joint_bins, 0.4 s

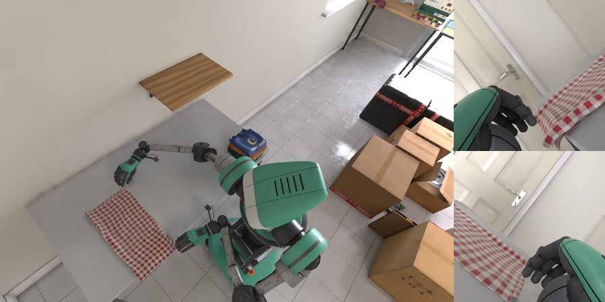R joints 8 62 20 56 138 -66 -90, 504 -602 38, 58 30 -75, 67 34 66, 34, tips 15 22 124, 21 71 125, 4 71 126, -13 71 122, -28 73 109. L joints 75 1 -105 111 -21 -105 96, 419 -156 39, 67 -11 -74, -73 12 -68, 33, tips 15 -23 124, 21 -71 125, 4 -71 125, -12 -72 121, -28 -73 109. Torso joints 163. Base. Camera 535 137 1225, -43 -41 -80, -79 60 11

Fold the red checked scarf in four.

96 129 160 156 131 137 143 102 128 127 128 128 130 128 128 130 128 128 130 128 128 130 128 111 145 149 157 107 127 95 100 128 129 128 128 126 128 128 126 128 128 126 128 128 126 128 129 128 128 128
